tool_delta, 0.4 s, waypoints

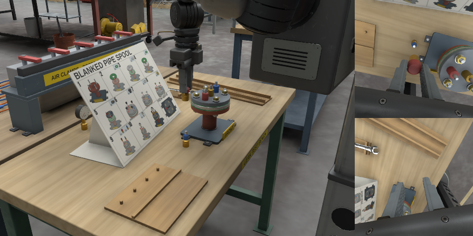R 234 222 1307, 0 100 0, 100 0 6, 32. L 25 342 941, 0 100 -1, 48 1 88, 23. Base. Camera 541, 0 42 91, 100 0 0

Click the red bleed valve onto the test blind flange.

R500500500500500500500 L480590472499500500477 B500500500
